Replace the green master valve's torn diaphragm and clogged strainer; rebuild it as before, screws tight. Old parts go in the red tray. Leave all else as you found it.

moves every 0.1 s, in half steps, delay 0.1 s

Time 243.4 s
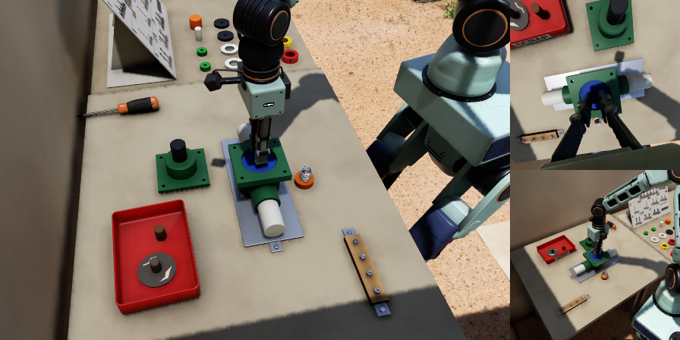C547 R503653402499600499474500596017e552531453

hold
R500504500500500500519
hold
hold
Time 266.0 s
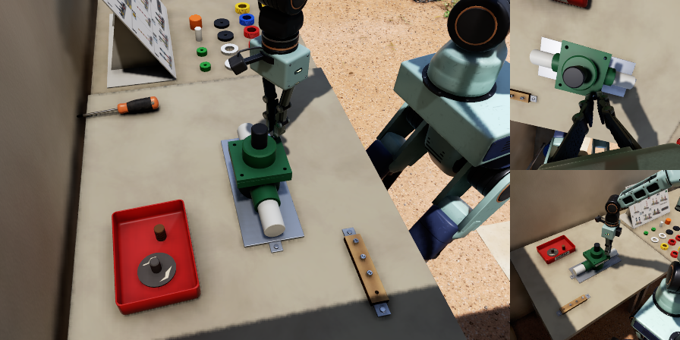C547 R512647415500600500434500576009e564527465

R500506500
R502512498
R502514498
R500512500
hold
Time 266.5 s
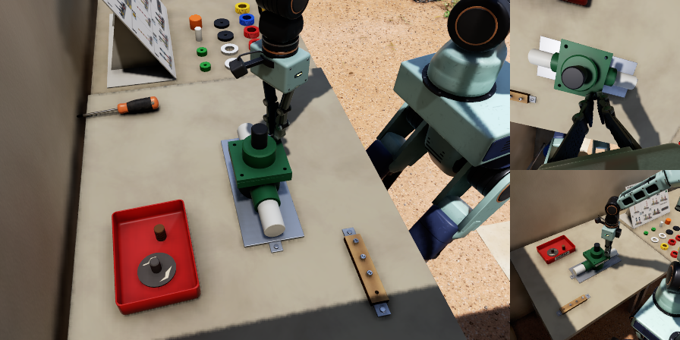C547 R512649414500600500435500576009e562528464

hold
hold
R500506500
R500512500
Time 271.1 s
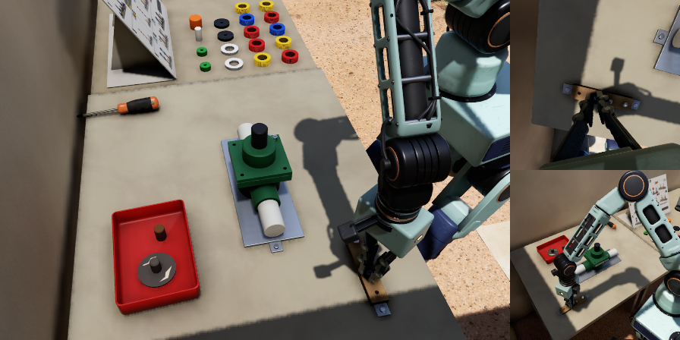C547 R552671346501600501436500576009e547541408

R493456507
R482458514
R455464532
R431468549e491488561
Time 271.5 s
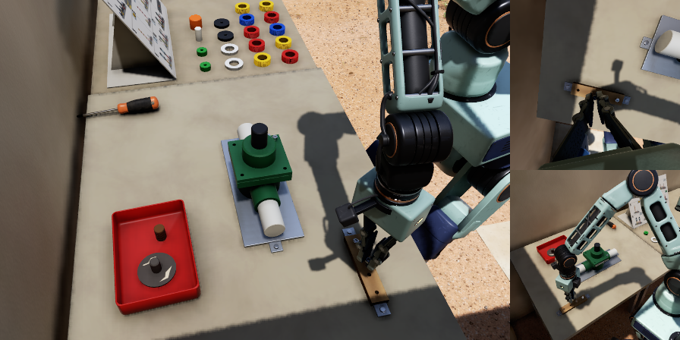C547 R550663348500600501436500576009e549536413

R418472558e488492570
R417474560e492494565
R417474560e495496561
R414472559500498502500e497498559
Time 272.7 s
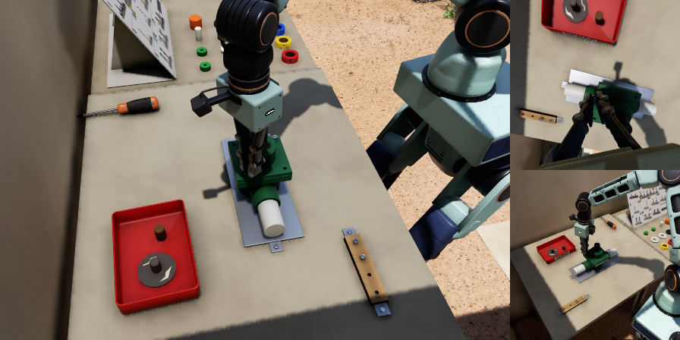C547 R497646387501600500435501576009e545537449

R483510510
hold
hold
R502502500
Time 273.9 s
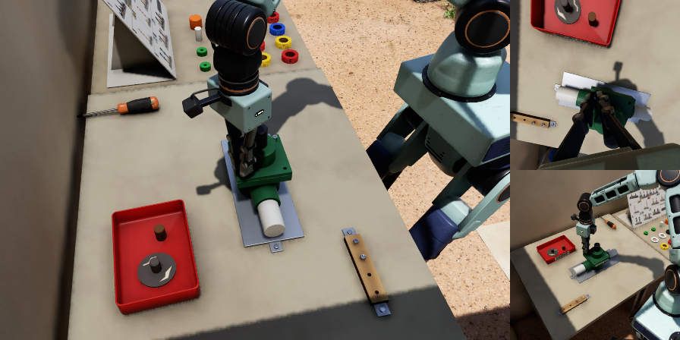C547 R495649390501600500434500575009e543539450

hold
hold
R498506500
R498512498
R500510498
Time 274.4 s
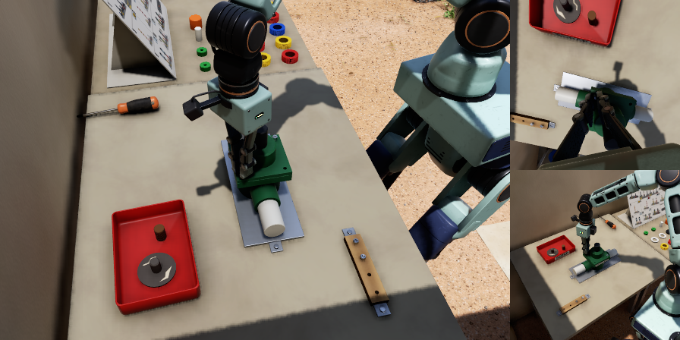C547 R495650390501600500434500575009e543540450

R500504500
hold
hold
R500504500500500500512
hold
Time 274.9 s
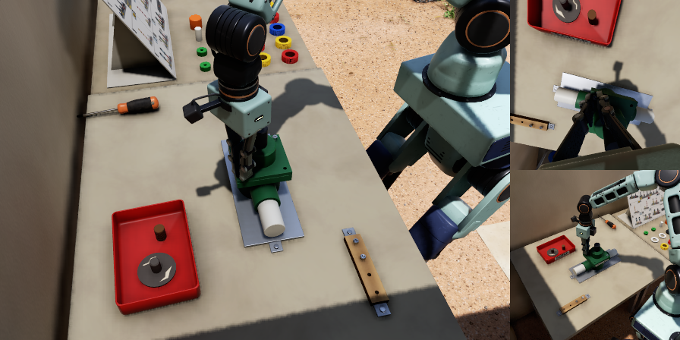C547 R495652389501600500434500575009e542540449

hold
hold
R500494500
R500486500
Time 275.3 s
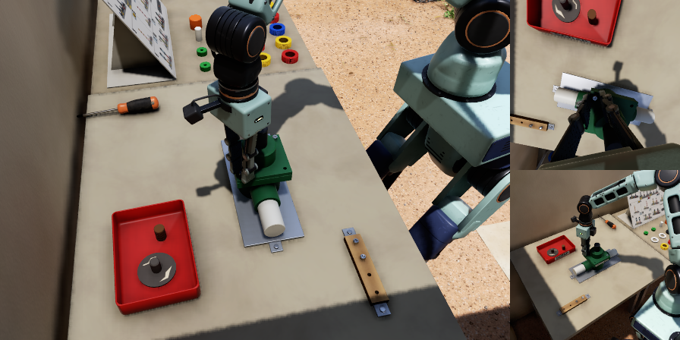C547 R495652389501600500434500575021e542540449

R502476498498502500500
R509470495498506500500
R524476485500514500500
R547494470502524500500e516478482
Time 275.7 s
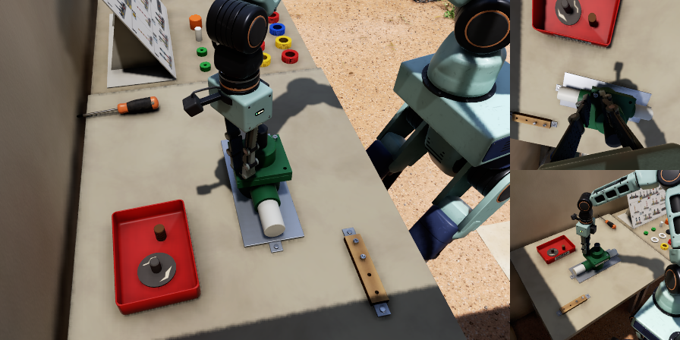C547 R496648389501600499436501577021e544538450

R560510462502530500500
R564516462500534500500
R568522460500536500500
R568524460500536500500
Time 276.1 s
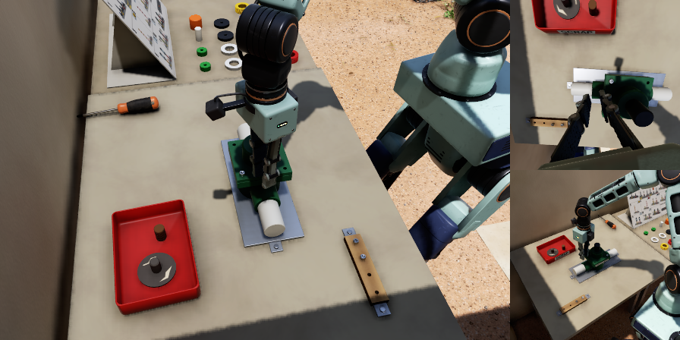C547 R505648383500600500450500587021e548533444

R566528460500536500500
R566528462500536500500e509494459
R566528460500536500500
R566528460500534500500
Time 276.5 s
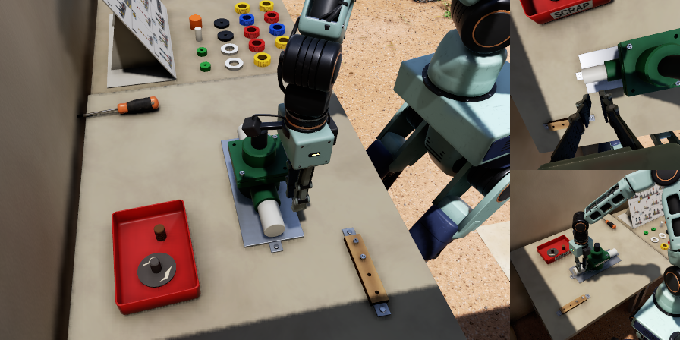C547 R522654373500600500479500598021e551530434

R568530460500536498500
R566530462500536498500
R566530462500536500500
R566528460500534500500
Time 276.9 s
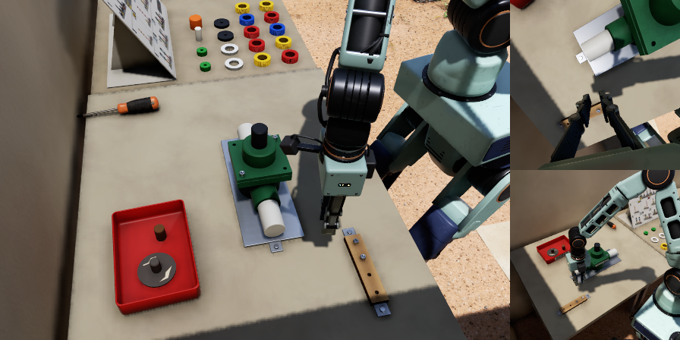C547 R536661364500600500506500600021e554529423

R562526462500532500500
R551524470500528500500e509508457
R534526480500520500500
R517530490
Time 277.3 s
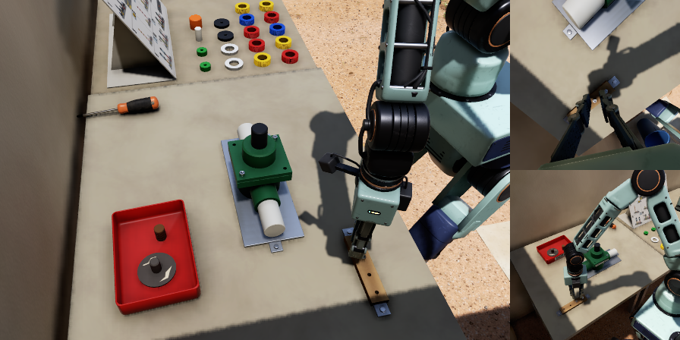C547 R547666356500600501527499596021e557530411

R506526497500502500500
hold
R500502500
hold
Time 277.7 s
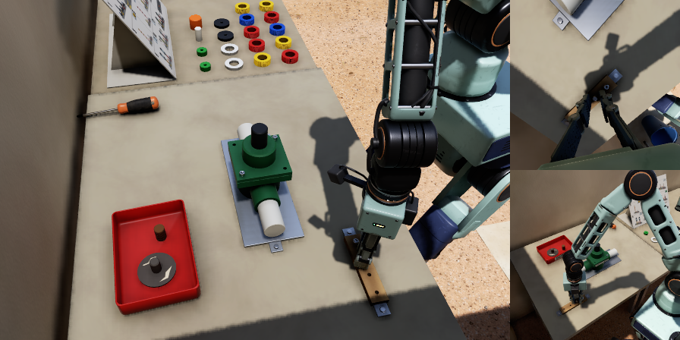C547 R551672354500600501533499594021e556532407

R500500500500500500479
hold
hold
hold
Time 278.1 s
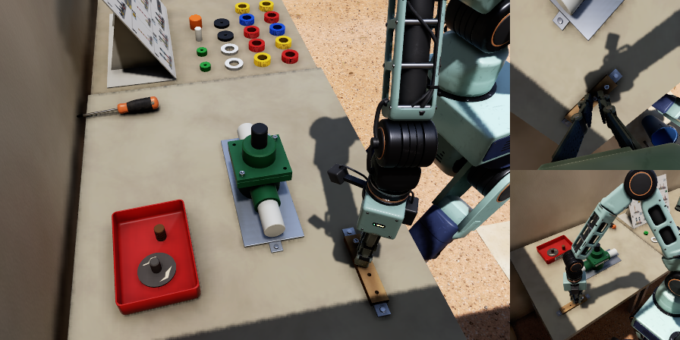C547 R551672354500600501533499594010e556532407

hold
hold
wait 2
R500484500
R498466500
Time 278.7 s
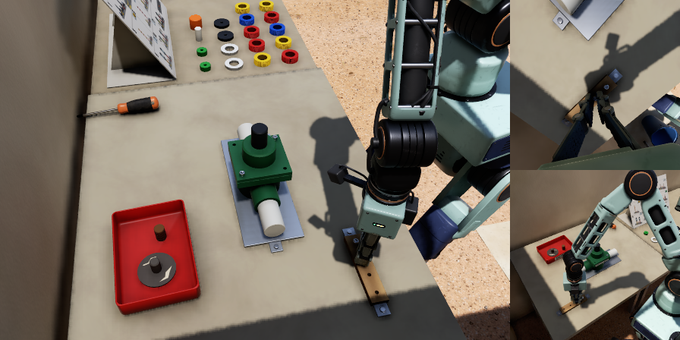C547 R551672354500600501533499594009e556532407

R495454505
R484450514
R462448533
R442446553500500498500e509476571
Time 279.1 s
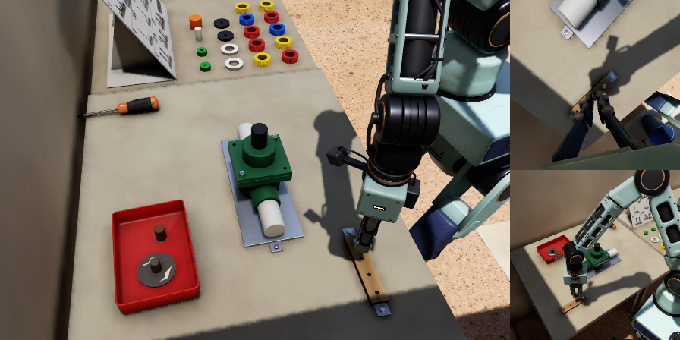C547 R548661357500600501533499594009e560528413

R433446563e509478573
R431446563e516480565
R431446561e521482556
R429446563500500500500e522484550
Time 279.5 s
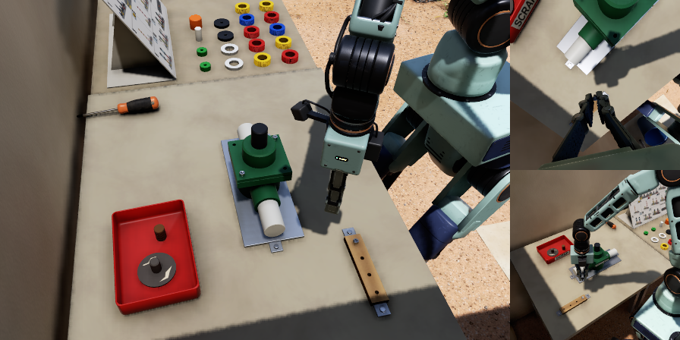C547 R534649370501600500533500594009e563522427

R429446563e519486544
R431446563e517490538
R431446563500498502500e514492535
R431446563
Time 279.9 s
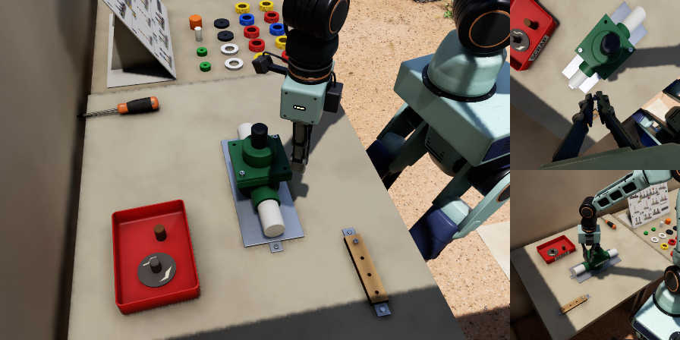C547 R519637384501600500533500594009e568519437

R435452560
R436460556
R440478554
R442496553
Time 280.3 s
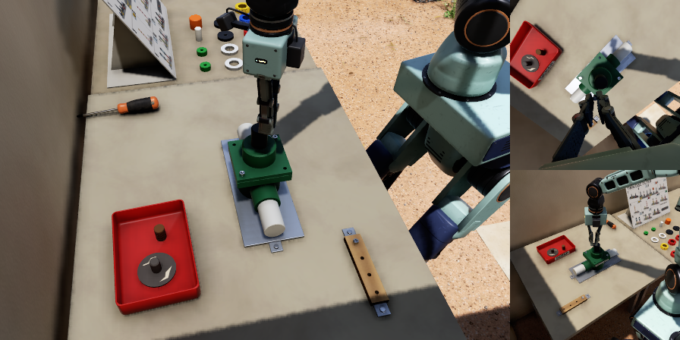C547 R505627397500600499532501595009e569519443

R447520549
R453540542
R462568535e452534522
R469584528
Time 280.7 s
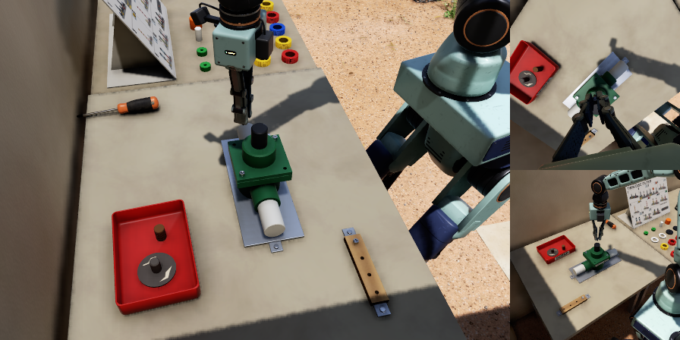C547 R494633407500600500532500595009e562523448

R480576519
R491556507
R496528502
hold
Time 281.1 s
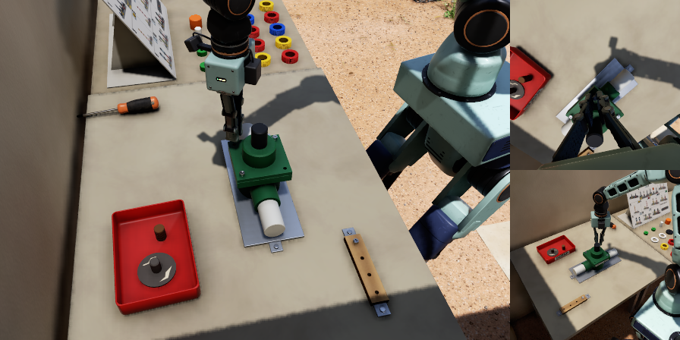C547 R491648411500600500532500595009e553530450

hold
hold
R502504498
R500510498498500500500
R500512500
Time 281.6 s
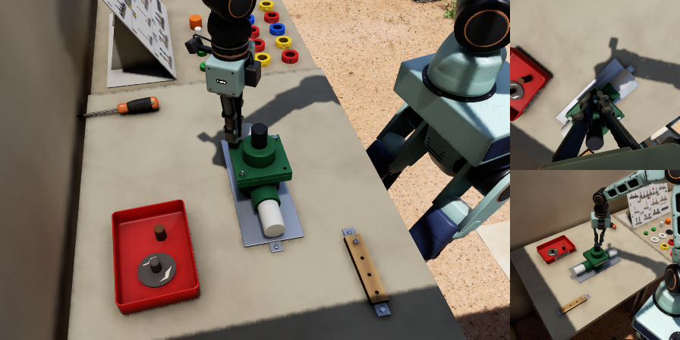C547 R491648411500600500532500595009e553530450

R500510502
R500506500
hold
hold
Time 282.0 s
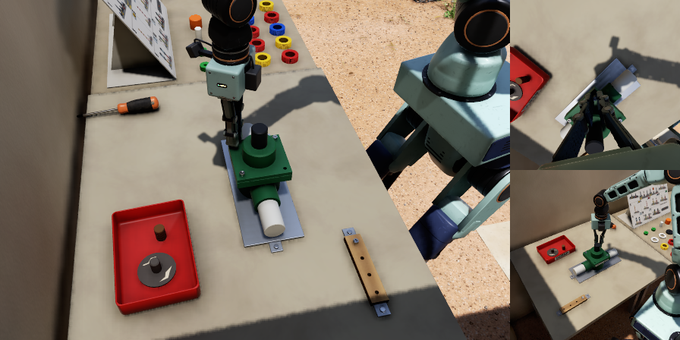C547 R491650411499600499532501595009e552531451

hold
R500506500
R502512500
R502510500
hold
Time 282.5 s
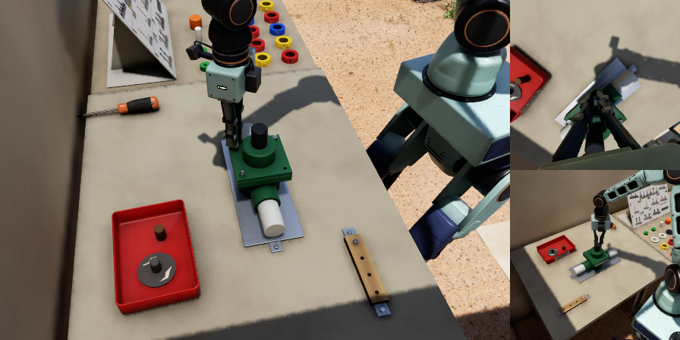C547 R491652410499600499532502595010e551531450

hold
R500500500500500498511
hold
hold
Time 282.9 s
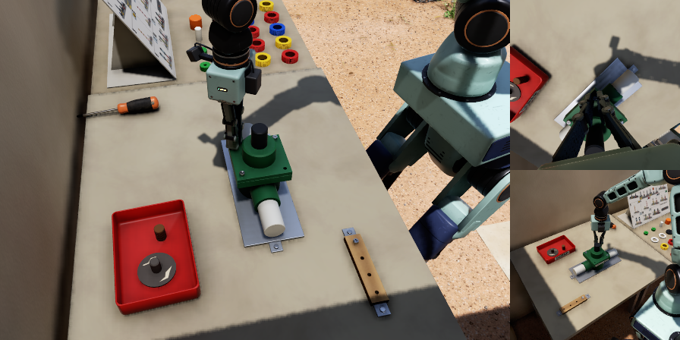C547 R491652411500600499532501595013e551532450

hold
R500494500
R500486500
R502472500
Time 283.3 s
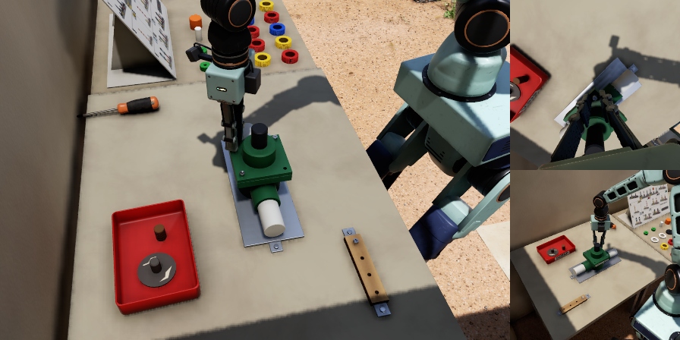C547 R491652410500600499532501595020e551532450

R502458500
R507440493e531478502
R518422484e542470497
R526422479e545466490
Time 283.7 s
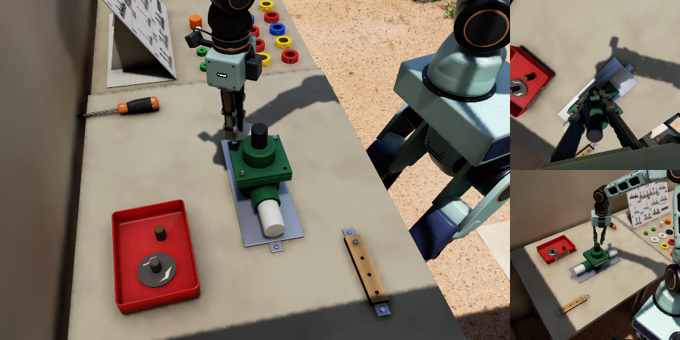C547 R492643410500600499532501595020e556528451

R529440476e539472487
R537468471e532480484
R551488459e530482480
R562498450502500500500e528482479
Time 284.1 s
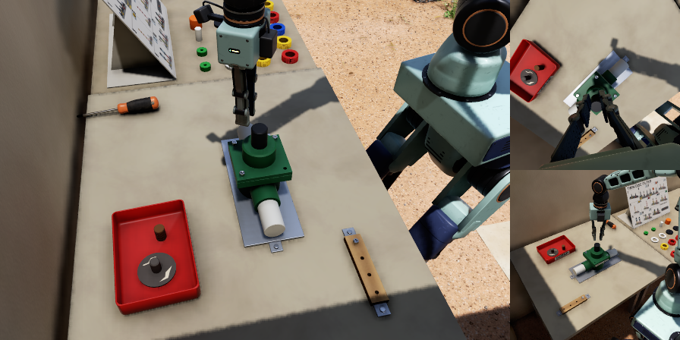C547 R497630406500600499532501595020e565522448

R562502450
R561516452
R560536450
R562552450
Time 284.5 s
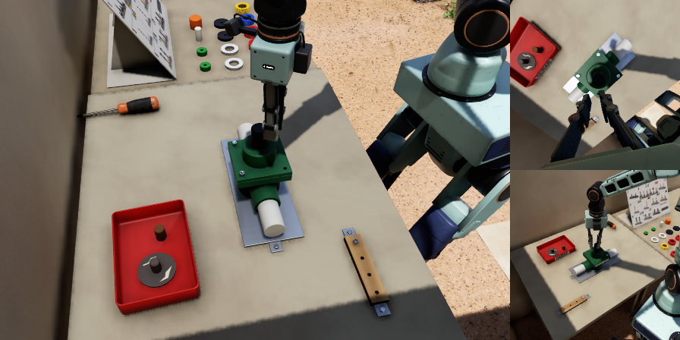C547 R511631394499600500532500595021e570518443

R564560450500502498500
R564562450
R564564450
R564562448500500500500e471518463
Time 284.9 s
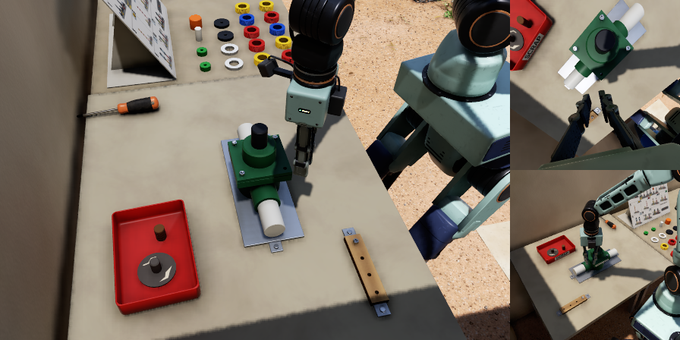C547 R523642384500600500533500594020e568519436

R566562448
R566562450
R564562450
R557556455
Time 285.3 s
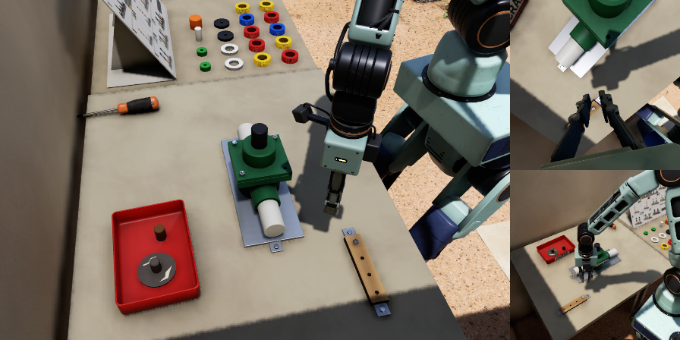C547 R539657371500600501533500594020e562523426

R548546462500500500500
R531538476
R515534490
R504524498
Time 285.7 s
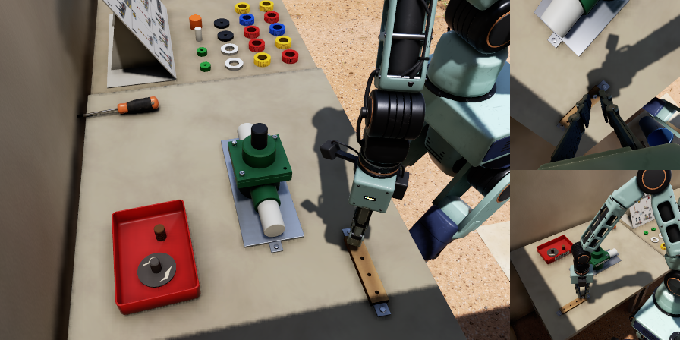C547 R548667363500600501533499594020e559528414

R502512500
hold
hold
R498498500500500500479
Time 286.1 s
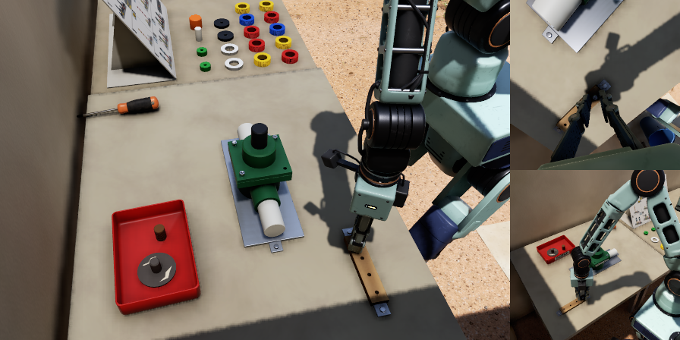C547 R549671363500600500533500594020e558530412

hold
R500500500
hold
hold
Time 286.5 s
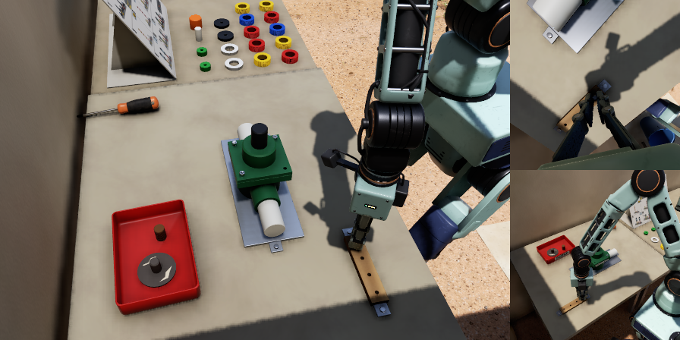C547 R549671363500600500533500594009e558530412

hold
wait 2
R500484500
R498466500e507486525
R493456505
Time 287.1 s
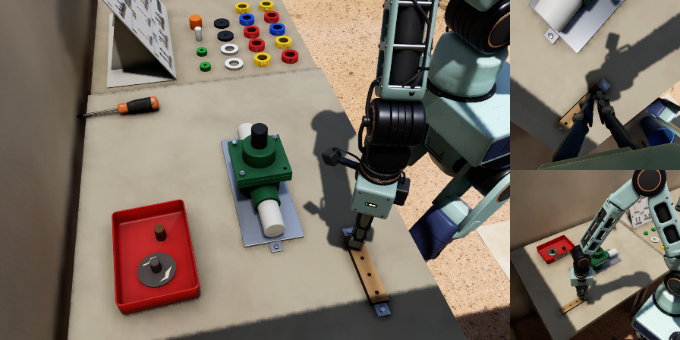C547 R549669362500600500533500594009e558529412

R484456514
R464456533
R444456551
R433458561
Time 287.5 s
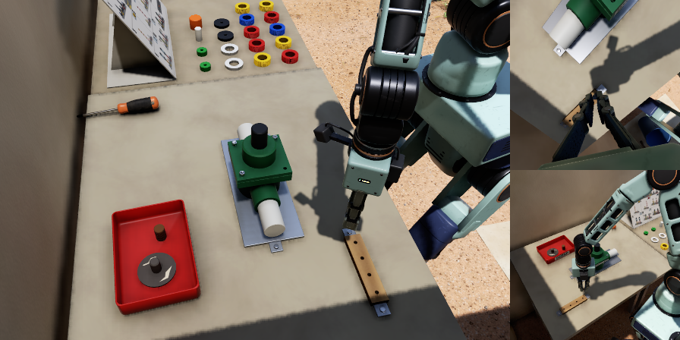C547 R544659368500600500533500594009e562524421

R429460563
R429460563500500500500e509490555
R431460561
R431464563
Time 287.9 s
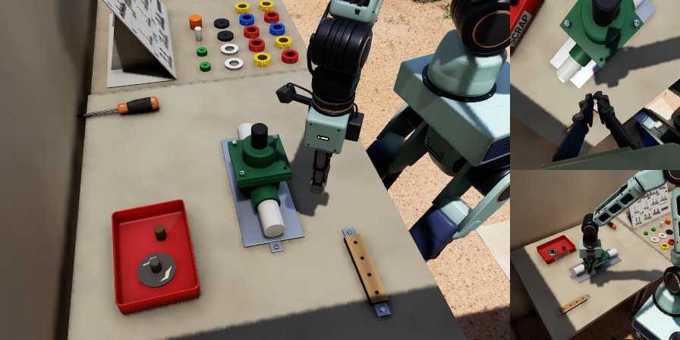C547 R531651380500600500533500594009e564521434

R436474556500500502500
R454492540
R473508523500500500500
R487512510
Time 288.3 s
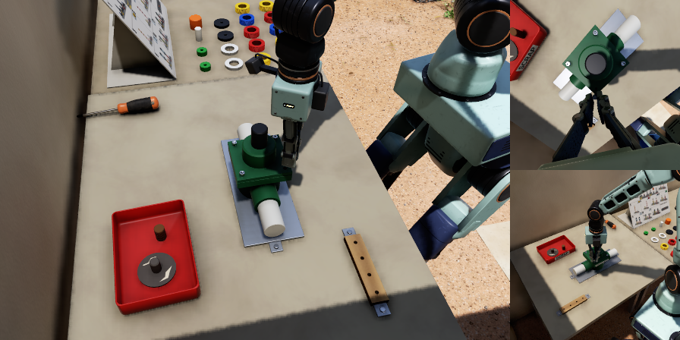C547 R517646392500600499533500594009e565521441

hold
hold
hold
R502504498500500502500
